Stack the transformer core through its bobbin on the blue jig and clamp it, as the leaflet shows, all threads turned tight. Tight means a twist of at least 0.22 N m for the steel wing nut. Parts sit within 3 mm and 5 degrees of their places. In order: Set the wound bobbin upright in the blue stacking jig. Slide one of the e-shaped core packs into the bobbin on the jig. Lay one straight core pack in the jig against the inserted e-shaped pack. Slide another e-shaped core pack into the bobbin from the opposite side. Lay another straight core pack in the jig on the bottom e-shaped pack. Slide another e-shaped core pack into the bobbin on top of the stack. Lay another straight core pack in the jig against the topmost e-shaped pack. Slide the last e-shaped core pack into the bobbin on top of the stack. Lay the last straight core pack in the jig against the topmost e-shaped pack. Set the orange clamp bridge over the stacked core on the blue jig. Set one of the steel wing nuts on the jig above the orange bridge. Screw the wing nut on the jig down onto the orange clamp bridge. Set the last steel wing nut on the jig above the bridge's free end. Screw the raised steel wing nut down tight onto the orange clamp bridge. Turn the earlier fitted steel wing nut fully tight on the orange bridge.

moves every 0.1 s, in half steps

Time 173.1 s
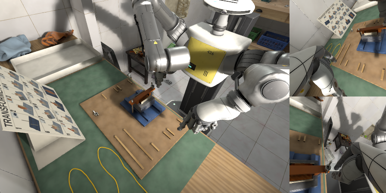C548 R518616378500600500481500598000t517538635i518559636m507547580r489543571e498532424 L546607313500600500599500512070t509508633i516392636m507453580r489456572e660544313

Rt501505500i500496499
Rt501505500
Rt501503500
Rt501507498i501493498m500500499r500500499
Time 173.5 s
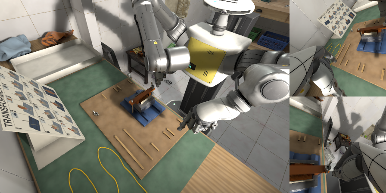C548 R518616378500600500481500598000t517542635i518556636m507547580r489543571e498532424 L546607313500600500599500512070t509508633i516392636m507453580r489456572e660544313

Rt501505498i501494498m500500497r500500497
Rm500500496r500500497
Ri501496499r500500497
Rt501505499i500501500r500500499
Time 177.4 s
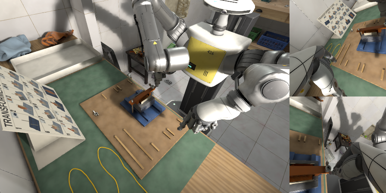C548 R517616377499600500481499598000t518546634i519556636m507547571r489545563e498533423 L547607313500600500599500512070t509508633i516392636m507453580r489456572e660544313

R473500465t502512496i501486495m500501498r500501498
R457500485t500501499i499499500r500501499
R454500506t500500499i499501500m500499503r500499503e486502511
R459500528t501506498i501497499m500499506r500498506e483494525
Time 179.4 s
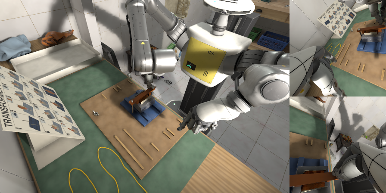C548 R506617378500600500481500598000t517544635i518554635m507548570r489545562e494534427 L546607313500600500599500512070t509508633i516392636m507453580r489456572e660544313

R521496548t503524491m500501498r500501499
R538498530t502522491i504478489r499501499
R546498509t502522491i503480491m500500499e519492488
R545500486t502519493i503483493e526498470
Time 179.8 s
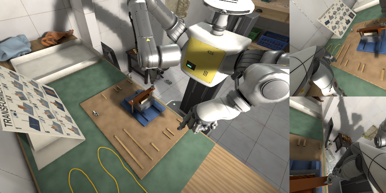C548 R513617384499600500481500598000t518546634i519554635m507549568r489546561e494531429 L546607313500600500599500512070t509508633i516392636m507453580r489456572e660544313

R534500467t502518493
R515500453t501512496i502487495m500500501r501500501
R495500451t501508497i502491497m500499503r501499502
R475500461t502511496i502488496m500499502r500500501
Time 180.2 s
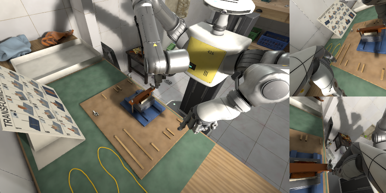C548 R517617375500600501481499598000t518545635i518556636m507548569r489546562e499533421 L547607313500600500599500512070t509508633i516392636m507453580r489456572e660543313

R461500480t501506497i501492497m500501498r500501498
R454500503i501489496m500500499r500500499
R458500524t502510497m500500502r500499502
R468500544t501508498i500497499m500499506r500498505e479490534
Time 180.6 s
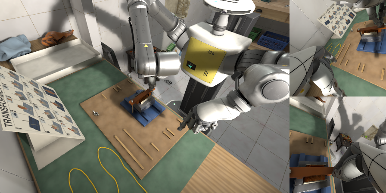C548 R508618374500600500482500598000t517541635i518552635m507548569r489546562e495535423 L546607313500600500599500512070t509508633i516392636m507453580r489456572e660543313

R486498553t501510498i500498499m500499506r500499505e486484537
R508498554t501505499i500503501m500499505r500499505
R528498541m500500504r500499504
R543498523m500500501r500500501
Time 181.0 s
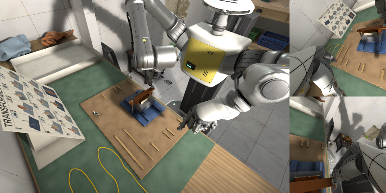C548 R509618383499600500481500598000t517542635i519553635m507547577r489544568e493532430 L546607313500600500599500512070t509508633i516392636m507453580r489456572e660544313

R545498500m500500502r500500501
R543500478m500500502r500500501
R529500460t501511497i501491497m500500501
R508500450t502515495i502486495m500500498r500500498
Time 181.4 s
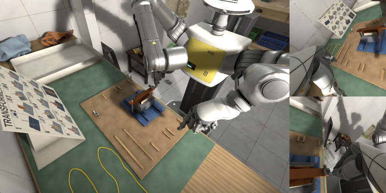C548 R517618379499600500481500598000t517544635i518556636m507547579r489544570e497532424 L546607313500600500599500512070t509508633i516392636m507453580r489456572e660544313

R487500454t501513496i501488496m500500497r500500497e513516468
R468500468t501508498i501494498m500500497r500500497
R466500484t502512495i502487495m500500497r500501498
R478500495t500501499i500501500m500500499r500501500
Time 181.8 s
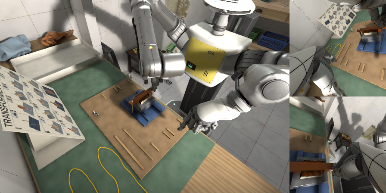C548 R513618372500600501481499598000t517543635i518554635m507547575r489544566e498535420 L546607313500600500599500512070t509508633i516392636m507453580r489456572e660544313

Rt501502499i500501500m500500502r500500502
Rt501505499m500500504r500499504
Rt501505499m500500504
Rm500500503r500500502
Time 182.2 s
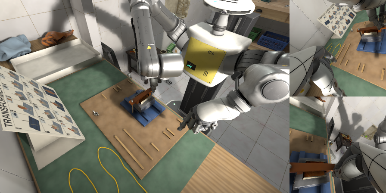C548 R512618371500600500481500598000t517541636i518553635m507547578r489544570e498535420 L546607313500600500599500512070t509508633i516392636m507453580r489456572e660544313

Rr500500501
Rm500500501r500500501
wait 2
Rt501504499i500502501
hold
Ri500503501
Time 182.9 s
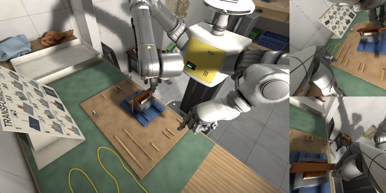C548 R512618371500600500481500598000t517541636i518554635m507547580r489544571e498535420 L546607313500600500599500512070t509508633i516392636m507453580r489456572e660544313

Ri500502500
Rt501506498i500500499
Rt501504499i500501500
Rt501503499i500502501
Ri500503501
hold
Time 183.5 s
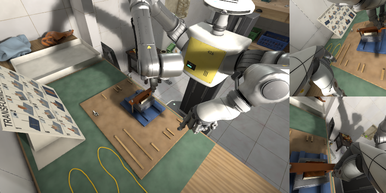C548 R512618371500600500481500598000t517541635i519554635m507547580r489544571e498535420 L546607313500600500599500512070t509508633i516392636m507453580r489456572e660544313

Rt501505498i500501500
Rt501506498i500500499
Rt501505499i500501500m500500499r500500499
Rt501504499
Ri500503501
Rt501503499r500500501
Rm500500501
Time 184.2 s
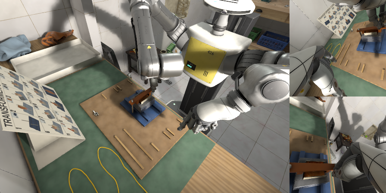C548 R512618371500600500481500598000t517541635i519554635m507547579r489544571e498535420 L546607313500600500599500512070t509508633i516392636m507453580r489456572e660544313

Rt501505498i500500499m500500501
Rt501506498i500499499m500500499r500500498
R500494504i500500499m500500498 L496498505t501496501i499500500
R500478504t500500499i499507501m500500499r500500499 L483502511500504500500t501493501i500504500
R499464510t498491499i498516501m500500501r500500501 L464506518500508500500t502490500i500507500e454478498
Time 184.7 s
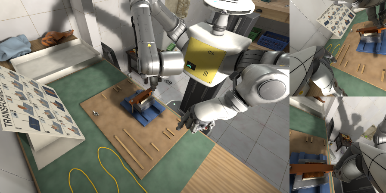C548 R512615371499600500481500598000t517540634i518555636m507547578r489544569e498535421 L544607314500600500600500510063t510503634i516395636m507453580r489456572e658543313

R494458532t498486499i498521501m500500502r500500502 L444512524500512500500t502490500i501509500
R489458557t498488500i498517500 L428514529500514500500t501491500i500509500
R485460581t499494500i499508499e480464569 L415518535498516501500t502491500i500510500
R483460593t500499500e480462584 L406520538498518501500t502490500i500510500
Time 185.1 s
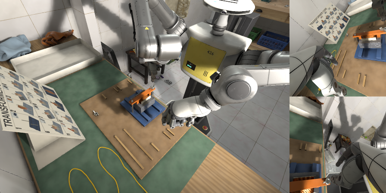C548 R509607384499600499481500598016t515528634i516574636m507547580r489544571e496528432 L528611320501600500600499499044t512491634i516408636m507453580r489456572e641537312

R481460602 L401522541499520503500t501496500i500504500
R481460604t500501500 L399522542501520502500t500496500i500503500r500500499e381500499
R482460606 L398522541501520502500t500501500r500500499e382508501
R482462606 L396522542499522503500t501497500i500504500r500501500e383520503
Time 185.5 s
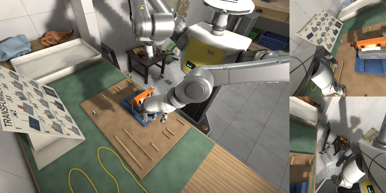C548 R505599405500600499481501598015t515529634i516574635m507547580r489544571e491522453 L507616328501600500599499484038t512487634i516412636m507453580r489457571e617536312

R481464602 L398522541499522503500r500500501e389532504
R483466593 L398522541499520503500e390540506
R486470580 L397522539499520503500t500502500e393550506
R491476565 L399524538499520503500t500497500i500506499r500500499e393558511
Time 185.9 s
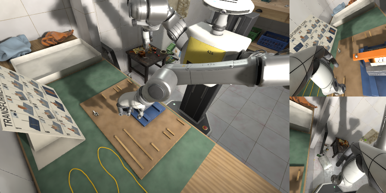C548 R502592423500600499481501598015t515529634i516574635m507547580r489544571e489520474 L485621336501600500595499469035t513486634i516415636m507453580r489457572e595544314

R494482546 L399524538501520502500t500501500i500500499e395564517
R496486531 L399522538501520502500t500499500i500498500e396570523
R499492517t500501500 L399522538499520503500t500499500i500497500e397574532
L401524539499520503500t500499500r500500501e398578541
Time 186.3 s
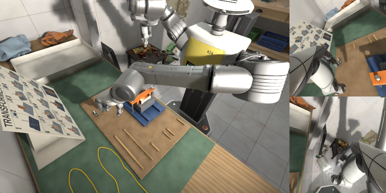C548 R501590429500600500481500598015t515529634i516574635m507547580r489544571e488521482 L463626344501600500590499455034t513484634i516415635m507453580r489457571e573557319

L403522538499520503500e399578554
L410522533499518503500e404576565
L424522529499516503500e416570570
L442522525499512503500
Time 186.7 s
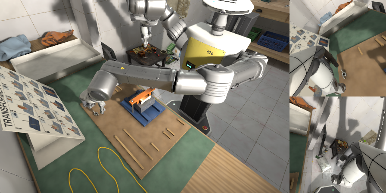C548 R500590429500600500481500598014t515530634i516574635m507547580r489544571e488521482 L445631351501600500583500444033t513484634i516415635m507453580r489457572e554572331

L466522514499508503500
L485520507
L498510501
hold
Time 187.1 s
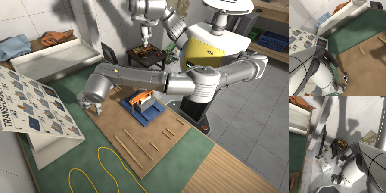C548 R501590429500600500481500598014t515530634i516574635m507547580r489544571e488521482 L442635352500600500582500442033t513484634i516415635m507453580r489457572e548578337

L503498501
hold
hold
hold
hold
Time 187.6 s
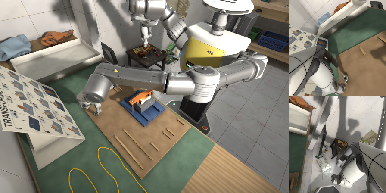C548 R501590429500600500481500598014t515530634i516574635m507547580r489544571e488521482 L441635352500600500582500442033t513484634i516415635m507453580r489457572e548578337

R505498497 L506496498
R507498496
L506496498
L504496500
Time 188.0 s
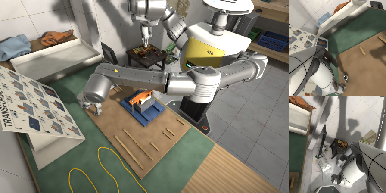C548 R501590428500600500481500598014t515530634i516574635m507547580r489544571e488521481 L442635352500600500582500442033t513484634i516415635m507453580r489457572e548578337

hold
hold
L503508501500498500500
L504520502500496500500
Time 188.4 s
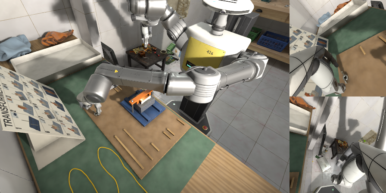C548 R501590429500600500481500598014t515530634i516574635m507547580r489544571e488521481 L442636352500600500582500443033t513484634i516415635m507453580r489457572e548578337

L504526502
L503524501500498500500
L503520501
L503516501
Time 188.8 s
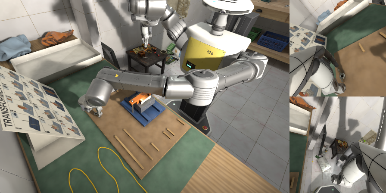C548 R501590429500600500481500598014t515530634i516574635m507547580r489544571e488521481 L441641352500600500583500444033t513484634i516415635m507453580r489457572e548581336

hold
hold
hold
L506498501t501497500i500503500
L504500500t501496500i500505500
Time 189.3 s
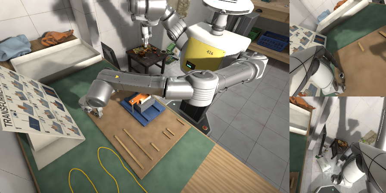C548 R501590429500600500481500598014t515530634i516574635m507547580r489544571e488521481 L442642352500600500583500444031t513482634i516417635m507453580r489457572e548581336

L504500500
Lt501497500i500504500
Lt501497500i500504500
Lt501497500i500504500
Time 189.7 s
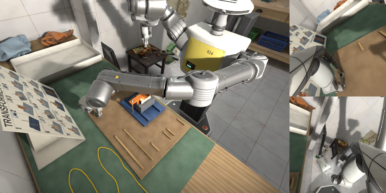C548 R501590429500600500481500598014t515530634i516574635m507547580r489544571e488521481 L442642352500600500583500444025t514479634i517422635m507453580r489457572e548582336

Lt501496500i500504500
Lt500501500i500504500
Lt500497500i500503500r500500499
Lt500493499i500506499m500500497r500500497
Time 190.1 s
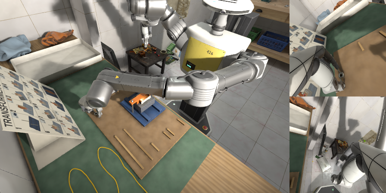C548 R501590429500600500481500598014t515530634i516574635m507547580r489544571e488521481 L442642352500600500583500444024t514478634i517424636m507453580r489457571e548582336

Lt501492499
Lt501491499i501507499m500500496r500500497
Lt501492499m500500497r500500497
Lt501492499m500500497r500500497
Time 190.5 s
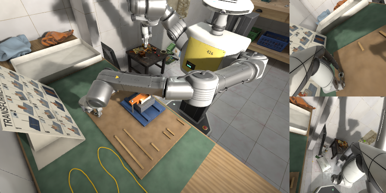C548 R501590429500600500481500598014t515530634i516574635m507547580r489544571e488521481 L442642352500600500583500444022t514477634i517424636m507453575r489457567e548582336

Lt500492499m500500497r500500497
hold
L503496501t500493498i500508498m500500497r500499497
L503488501t500493498
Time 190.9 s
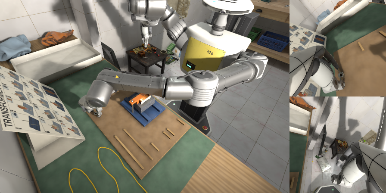C548 R501590429500600500481500598014t515530634i516574635m507547580r489544571e488521481 L441642352500600500583500444022t514477634i516424635m507453571r489456563e548582336

L506478501t500493499m500499498r500499498
L513466501500494500500t500492499i501507499r500499499e507474496
L520458502500490500500e517458489
L528456499500482500500t500492499r500499499
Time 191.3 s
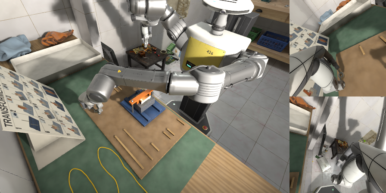C548 R501590429500600500481500598014t515530634i516574635m507547580r489544571e488521481 L444635353500600500586500448023t514477634i516424635m507452570r489455562e550575335

L536460501500476500500t500492499
L544464503500470500500t500492499
L552468503500468500500t500492499
L556468502500466500500t500492499
